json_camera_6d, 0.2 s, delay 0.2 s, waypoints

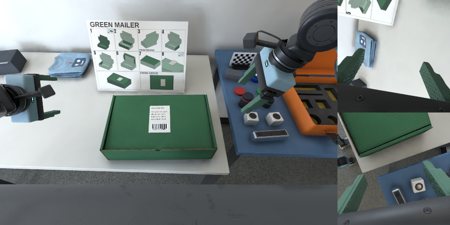R 211 -50 457, -25 48 84, 15 -84 52, 90. L -351 -50 503, 1 -16 99, -1 99 16, 90. Base. Head 0 54. Camera 1377, 0 -58 -81
{"right": {"position": [0.211, -0.050, 0.457], "rotation": [-0.956, -0.257, -0.142, 0.148, -0.840, 0.523], "gripper": 0.090}, "left": {"position": [-0.351, -0.050, 0.503], "rotation": [1.000, 0.011, -0.005, -0.010, 0.986, 0.164], "gripper": 0.090}, "base": [0.000, 0.000, 0.000], "head": [0.001, 0.947]}

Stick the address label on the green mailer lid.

{"done": true}
